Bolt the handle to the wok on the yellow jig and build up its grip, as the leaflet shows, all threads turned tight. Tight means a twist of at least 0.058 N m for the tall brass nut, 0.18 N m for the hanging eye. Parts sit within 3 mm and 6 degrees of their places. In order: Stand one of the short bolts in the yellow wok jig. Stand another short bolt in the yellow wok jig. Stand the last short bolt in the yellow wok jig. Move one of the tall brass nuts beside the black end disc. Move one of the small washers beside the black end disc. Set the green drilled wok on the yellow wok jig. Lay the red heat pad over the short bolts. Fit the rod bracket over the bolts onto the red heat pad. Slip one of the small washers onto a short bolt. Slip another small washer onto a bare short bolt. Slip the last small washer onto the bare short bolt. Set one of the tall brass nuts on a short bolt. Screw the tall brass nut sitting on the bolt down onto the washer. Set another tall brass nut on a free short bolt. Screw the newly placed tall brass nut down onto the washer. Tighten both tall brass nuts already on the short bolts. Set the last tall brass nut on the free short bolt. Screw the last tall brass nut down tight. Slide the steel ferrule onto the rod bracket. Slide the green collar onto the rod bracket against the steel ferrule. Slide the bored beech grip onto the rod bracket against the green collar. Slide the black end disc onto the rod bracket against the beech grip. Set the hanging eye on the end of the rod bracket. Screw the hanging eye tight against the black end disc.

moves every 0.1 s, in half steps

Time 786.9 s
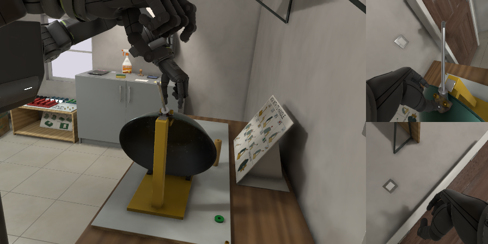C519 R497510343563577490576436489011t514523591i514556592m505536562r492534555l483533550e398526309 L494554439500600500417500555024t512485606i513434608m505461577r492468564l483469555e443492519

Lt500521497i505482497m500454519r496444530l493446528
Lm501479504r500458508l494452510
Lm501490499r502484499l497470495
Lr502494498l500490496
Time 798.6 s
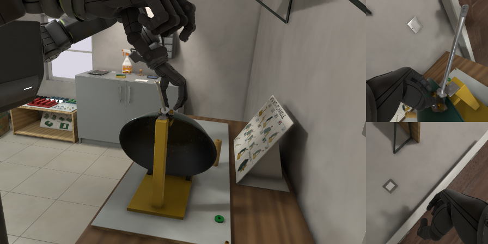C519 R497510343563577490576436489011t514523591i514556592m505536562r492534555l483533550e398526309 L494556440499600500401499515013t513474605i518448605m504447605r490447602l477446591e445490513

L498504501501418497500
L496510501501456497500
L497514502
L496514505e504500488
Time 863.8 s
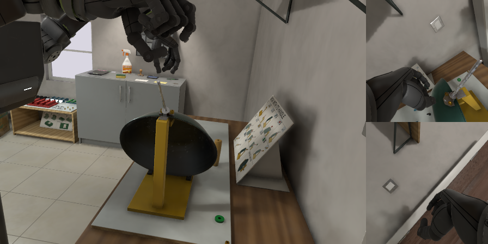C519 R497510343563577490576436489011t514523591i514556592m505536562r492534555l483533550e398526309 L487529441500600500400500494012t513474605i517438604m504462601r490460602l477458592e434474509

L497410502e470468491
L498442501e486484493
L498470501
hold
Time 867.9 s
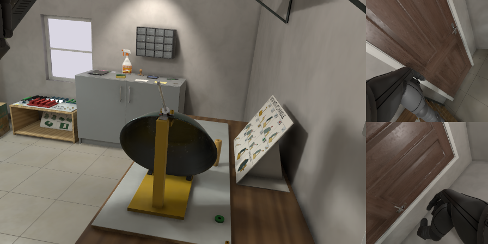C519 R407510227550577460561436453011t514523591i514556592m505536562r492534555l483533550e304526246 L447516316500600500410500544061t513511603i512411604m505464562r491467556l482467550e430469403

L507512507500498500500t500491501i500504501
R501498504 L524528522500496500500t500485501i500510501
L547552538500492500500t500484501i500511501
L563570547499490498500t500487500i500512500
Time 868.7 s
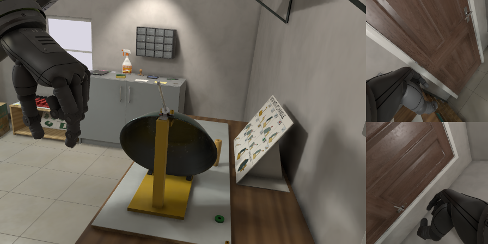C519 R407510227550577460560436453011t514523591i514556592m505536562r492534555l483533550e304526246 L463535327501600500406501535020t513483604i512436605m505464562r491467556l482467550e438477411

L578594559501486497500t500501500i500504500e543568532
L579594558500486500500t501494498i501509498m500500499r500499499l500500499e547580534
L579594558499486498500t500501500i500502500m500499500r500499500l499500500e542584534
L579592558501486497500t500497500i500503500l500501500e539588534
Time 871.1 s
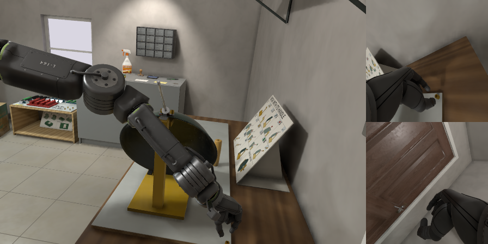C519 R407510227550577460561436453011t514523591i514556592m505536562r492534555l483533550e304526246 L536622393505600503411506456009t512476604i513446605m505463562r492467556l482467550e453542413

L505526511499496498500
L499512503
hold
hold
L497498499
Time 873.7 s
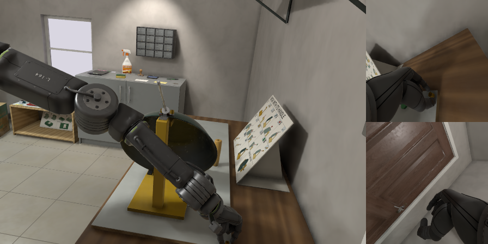C519 R407510227550577460560436453011t514523591i514556592m505536562r492534555l483533550e304526246 L537631394505600503411506455008t512475604i513446605m505463562r492467556l482467550e451552405

hold
Lt500496500i500505500
Lt500496500i500505500
Lt500497500
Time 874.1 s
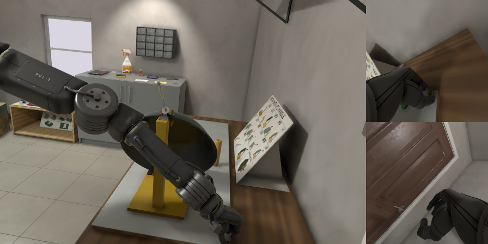C519 R407510227550577460560436453011t514523591i514556592m505536562r492534555l483533550e304526246 L537631394505600503411506455001t512471605i513451606m505463562r492467556l482467550e451552405

Lt501496498i501504498m500500499r500500499l501500499
Lt501494498i501506498m500500497r500500498l501500498
Lt501492498i501507498r500500497
Lm500500497l500500498
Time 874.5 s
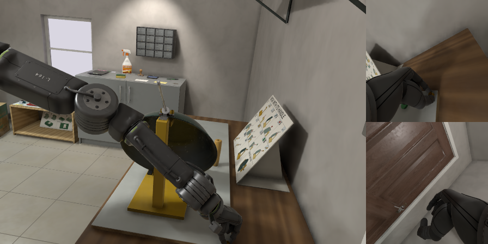C519 R407510227550577460561436453011t514523591i514556592m505536562r492534555l483533550e304526246 L537631394505600503411506455000t513470604i513452606m505463560r492467554l482467548e451552405

Li501508498m500500497r500500497l500500498
hold
hold
L496478501m500500498r500499498l500499499
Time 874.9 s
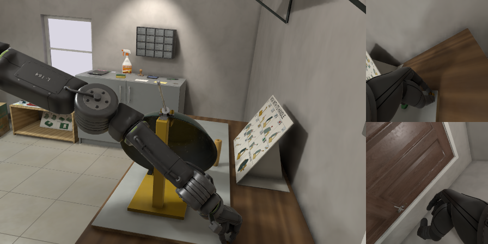C519 R407510227550577460560436453011t514523591i514556592m505536562r492534555l483533550e304526246 L537631394505600503411506455000t513470605i513452606m505463557r492467551l482467547e451552405

L489456495500502500500
L468432481500510500500e517418568
L441420462500518500500
L417418447500526500500
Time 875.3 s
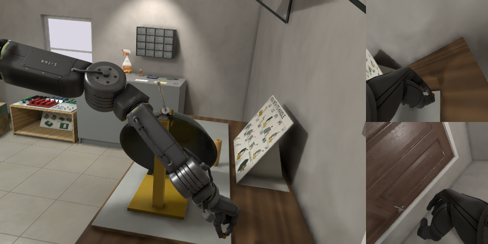C519 R407510227550577460561436453011t514523591i514556592m505536562r492534555l483533550e304526246 L534622391506600503409507459000t513471605i513452606m506463556r492466550l482466546e453540415

L403420437498530501500
L399424431498532501500
L396424427498532501500e488452554
L398424426499532503500e491458540
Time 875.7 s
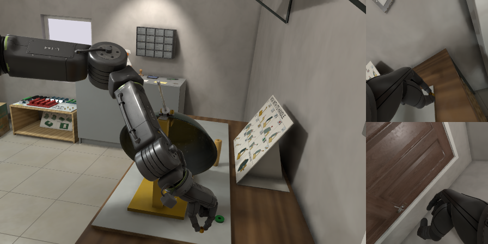C519 R407510227550577460561436453011t514523591i514556592m505536562r492534555l483533550e304526246 L515607379507600501403507478000t513471605i513452606m506463556r492466550l482466546e452530428

L399420428501532502500e489464531
L400416432501530502500e491468523
L403410437500526500500e492470520
L405406441499522503500e493466514
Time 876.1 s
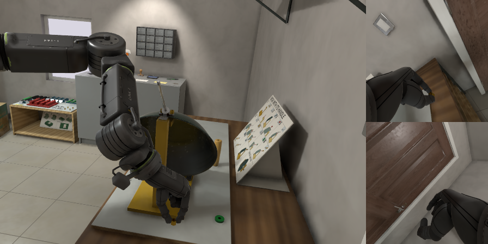C519 R407510227550577460561436453011t514523591i514556592m505536562r492534555l483533550e304526246 L501595369507600501401507492000t513471605i513452606m506463556r492466550l482466546e450524433

L409402443499520503500e496468505
L409400443501520502500e499466498
L409400443501522502500e500452486
L406404442501526502500e500444478
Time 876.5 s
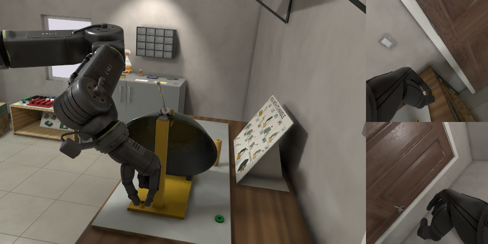C519 R407510227550577460560436453011t514523591i514556592m505536562r492534555l483533550e304526246 L484577358507600499400507506000t513471605i513452606m506463556r492466550l482466546e449518434

L405408441501530502500e498432475
L400416439501536502500e496432472
L397422439501542502500e492426469
L396428437501546502500e492432469
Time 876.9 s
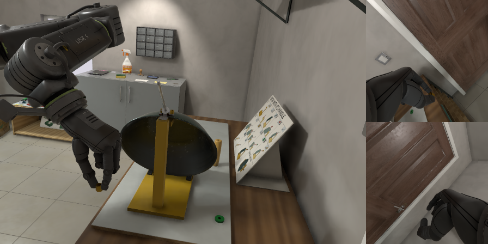C519 R407510227550577460560436453011t514523591i514556592m505536562r492534555l483533550e304526246 L467563347507600499404507527000t513471605i513452606m506463556r492466550l482466546e448507430

L396432437501548502500e492442467
L399436438499548503500e494454466
L405440443498546501500e492458467
L423450453498538501500
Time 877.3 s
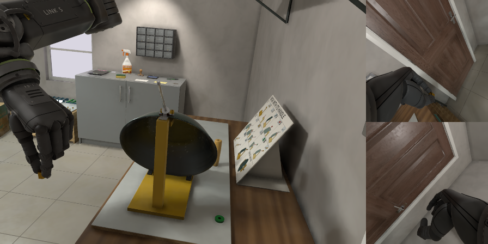C519 R407510227550577460560436453011t514523591i514556592m505536562r492534555l483533550e304526246 L451552337506600497414507551000t513471605i513452606m506463556r492466550l482466546e447498425

L442462467500528500500
L465478480501518502500
hold
L494496499
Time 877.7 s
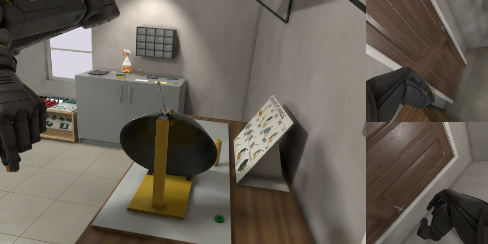C519 R407510227550577460560436453011t514523591i514556592m505536562r492534555l483533550e304526246 L445549334505600497420506559000t513471605i513452606m506463556r492466550l482466546e446494422

L498498501498500501500
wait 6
L499500503
L501500504
hold
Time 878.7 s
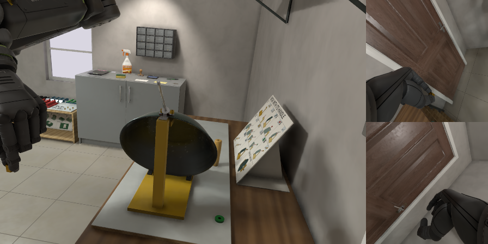C519 R407510227550577460560436453011t514523591i514556592m505536562r492534555l483533550e304526246 L445549334505600496420506559000t513471605i513452606m506463556r492466550l482466546e446495422

hold
hold
B500501501
B499505510
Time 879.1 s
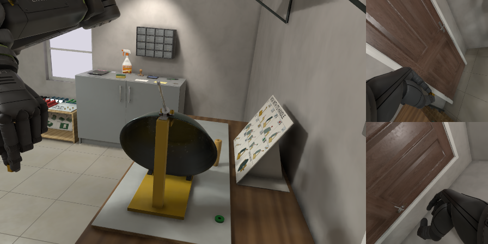C519 R408510227550577460561436453011t514523591i514556592m505536562r492534555l483533550e304526246 L446549334505600497420506559000t513471605i513452606m506463556r492466550l482466546e446495422

B497513527
B494522545
B493528557
L504500514 B492530561
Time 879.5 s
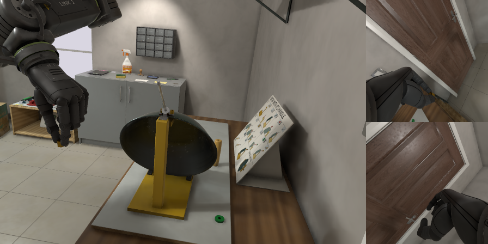C519 R427510244555577467566436460011t514523591i514556592m505536562r492534555l483533550e323526251 L453549355505600497413506549000t513471605i513452606m506463556r492466550l482466546e443495444

B493529558
B494524548
B496515531
B498506515
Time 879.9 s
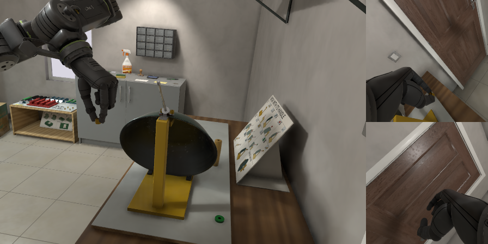C519 R450509272559577474571436470011t514523591i514556592m505536562r492534555l483533550e344526261 L459549384505600497407506536000t513471605i513452606m506463556r492466550l482466546e437495468

B500506513
L497498492502500499500 B501514527
B501523545
L506502520 B500529558
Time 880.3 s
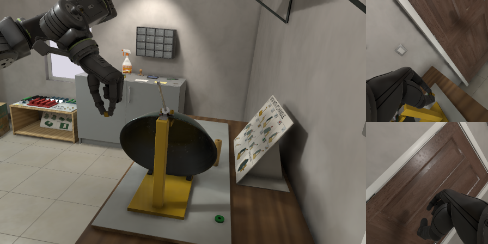C519 R459511280561577480573436475011t514523591i514556592m505536562r492534555l483533550e357526267 L461548394506600499405506529000t513471605i513452606m506463556r492466550l482466546e433495480

B500531562
B500530558
B500524546
B500514529
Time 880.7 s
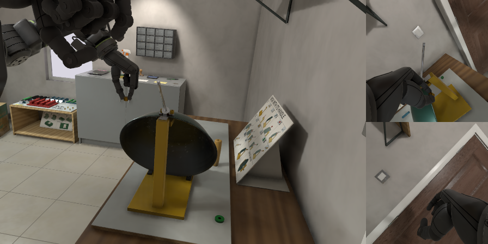C519 R482509319563577489576436488011t514523591i514556592m505536562r492534555l483533550e382526283 L464549430506600499401506513000t513471605i513452606m506463556r492466550l482466546e421495506

hold
hold
hold
hold
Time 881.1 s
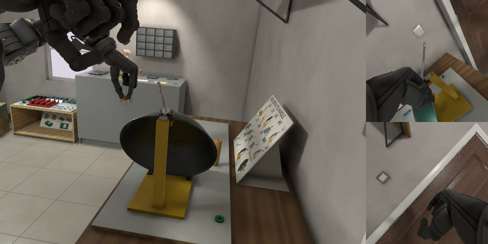C519 R483510319563577491576436489011t514523591i514556592m505536562r492534555l483533550e384526285 L463549431506600500401506511000t513471605i513452606m506463556r492466550l482466546e420495508

hold
hold
hold
hold
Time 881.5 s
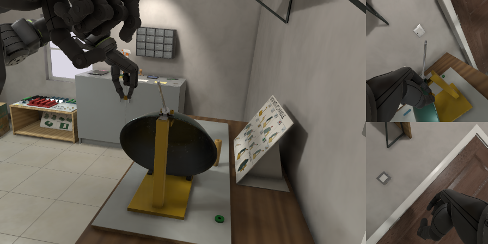C519 R483510321563577491576436489011t514523591i514556592m505536562r492534555l483533550e384526285 L463549432506600499401506511000t513471605i513452606m506463556r492466550l482466546e420495508

hold
hold
hold
L513500508
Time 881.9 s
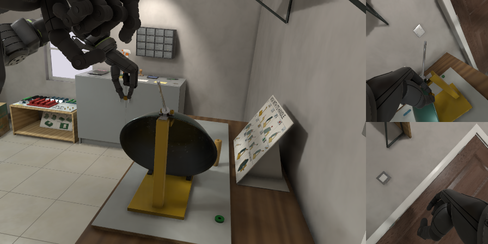C519 R483510320563577491576436489011t514523591i514556592m505536562r492534555l483533550e384526285 L463549432506600500401506511000t513471605i513452606m506463556r492466550l482466546e420495508

L530500516
L555502526
L574502535
L591502543
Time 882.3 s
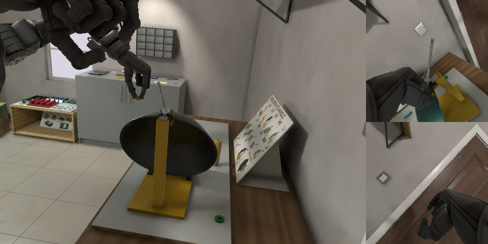C519 R483510320563577491576436489011t514523591i514556592m505536562r492534555l483533550e384526285 L473549436506600499401506511000t513471605i513452606m506463556r492466550l482466546e420497510

L599502547e507516503
L595510545e512516497
L582520537e514516493
L556530523e516516492
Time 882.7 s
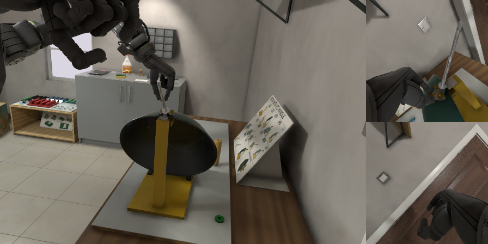C519 R483510320563577491576436489011t514523591i514556592m505536562r492534555l483533550e384526285 L487551442505600499401505511000t513471605i513452606m506463556r492466550l482466546e421500510

L529532512
L509524503499502498500
hold
hold
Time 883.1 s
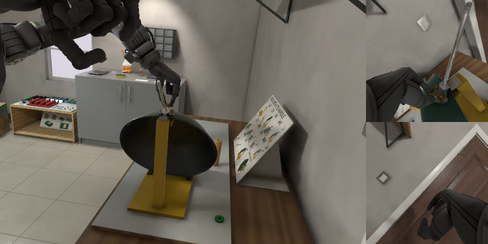C519 R483510320563577491576436489011t514523591i514556592m505536562r492534555l483533550e384526285 L491555443506600499401506512000t513471605i513452606m506463556r492466550l482466546e423502509

hold
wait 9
L498502501499500498500
L498504501498500497500
L498506501
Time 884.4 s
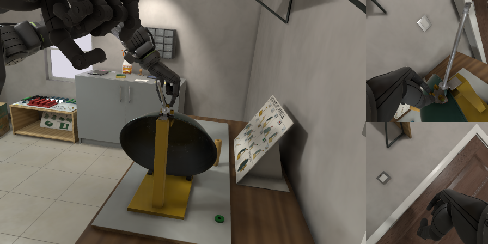C519 R483510320563577491576436489011t514523591i514556592m505536562r492534555l483533550e384526285 L491556443506600499401506512000t513471605i513452606m506463556r492466550l482466546e423502510

L498506501
hold
L498504501
hold
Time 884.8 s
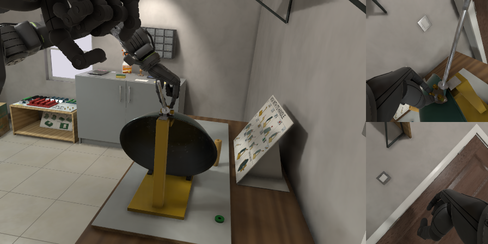C519 R483510320563577491576436489011t514523591i514556592m505536562r492534555l483533550e384526285 L492557443507600498401507512000t513471605i513452606m506463556r492466550l482466546e423503510

L498502501
L498502501
hold
hold
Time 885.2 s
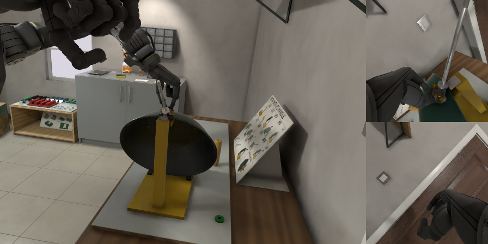C519 R483510320563577491576436489011t514523591i514556592m505536562r492534555l483533550e384526285 L492557443507600498401507512000t513471605i513452606m506463556r492466550l482466546e423503510

hold
hold
hold
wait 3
L498500501499522498500
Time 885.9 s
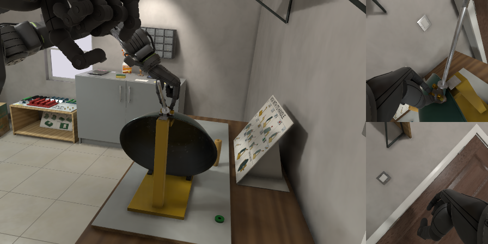C519 R483510320563577491576436489011t514523591i514556592m505536562r492534555l483533550e384526285 L492557443507600498401507512000t513471605i513452606m506463556r492466550l482466546e423503510

L498500501500542500500
L497500502500540500500
L497498502
hold
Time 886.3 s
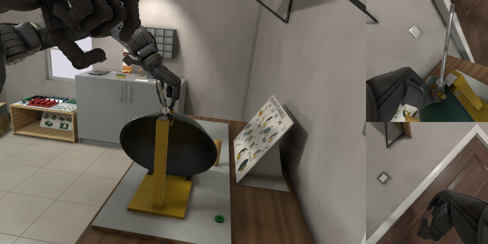C519 R483510320563577491576436489011t514523591i514556592m505536562r492534555l483533550e384526285 L492557443507600497405507531000t513470605i513452606m506463556r492466550l482466546e421505512

hold
hold
hold
L498500501503498508500t500497499i501504499
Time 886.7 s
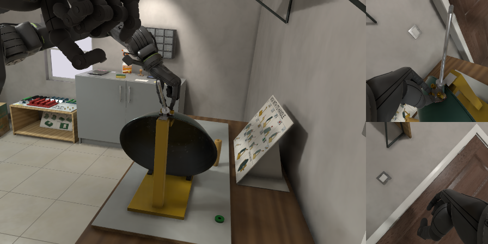C519 R483510320563577491576436489011t514523591i514556592m505536562r492534555l483533550e384526285 L492557443507600497405507532000t513470605i513452606m506463556r492466550l482466546e421505513

L500502500504496514500t500501500i500501500
L500502500504496514500i500499500
L499500498501492509500t500501500i500498500
L498498501492484506500t500502500i500498500
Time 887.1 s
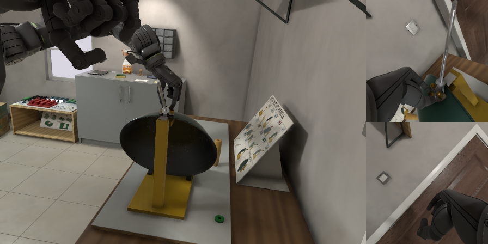C519 R483510320563577491576436489011t514523591i514556592m505536562r492534555l483533550e384526285 L492558443500600499405501530002t513472605i513451606m506463556r492466550l482466546e423504510

L498498504480476506500t500503500i499497500e494500506
L497500507472470504500t500503500i499496500
L497500507469466504500t500501499i499498499m500500502r500500502l500500501
L497500507471466503500t500499499i500499499m500499503r500501503
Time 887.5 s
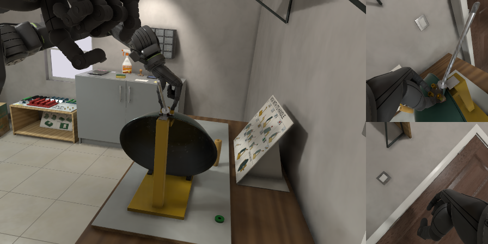C519 R483510320563577491576436489011t514523591i514556592m505536562r492534555l483533550e384526285 L492558443498599487401500516007t512475605i513448606m506463556r492466550l482466546e421505512

L497500507469466501500m500499503
L496500505469466501500t500499500m500499503r500501502l500500501
L494500506468466499500r500500502l500500501
L494500506469466497500i500501500l500500501
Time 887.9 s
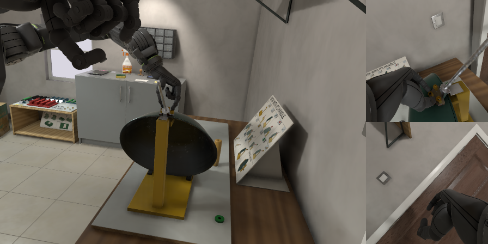C519 R483510320563577491576436489011t514523591i514556592m505536562r492534555l483533550e384526285 L492558444502595468400500493006t513474604i513447605m506462560r492467553l482466547e419508515

L494500506469466494500m500500501r500499502l501501503
L495502503469466494500
L495500503471466493500l500500501
L496500501479476494500m500501501l500500501
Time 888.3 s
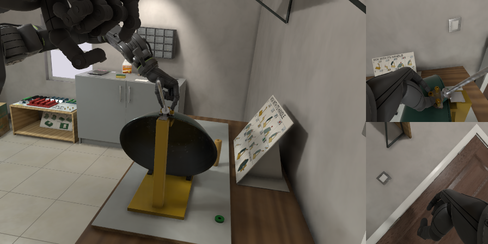C519 R483510320563577491576436489011t514523591i514556592m505536562r492534555l483533550e384526285 L491558444513587453404500473005t512473604i513448605m506462561r492466555l482467550e417512519

hold
hold
L497500499m500501501
hold
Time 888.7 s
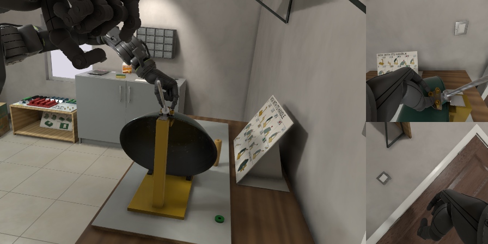C519 R483510320563577491576436489011t514523591i514556592m505536562r492534555l483533550e384526285 L491558444517585450405500468004t512473604i513448605m506463562r492466555l482467550e416513519

Lt501501501
hold
Lt502501501
L497500499
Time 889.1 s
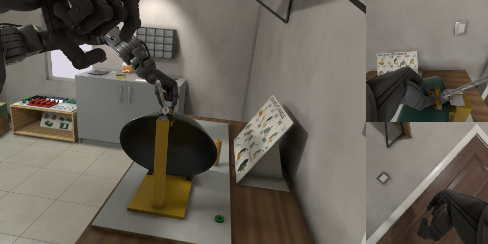C519 R483510320563577491576436489011t514523591i514556592m505536562r492534555l483533550e384526285 L491558444517585450405500468004t512472605i513448605m506464562r492466555l482467550e416513519

Lt502502500
hold
hold
Lt500496500i500505500
L496500498
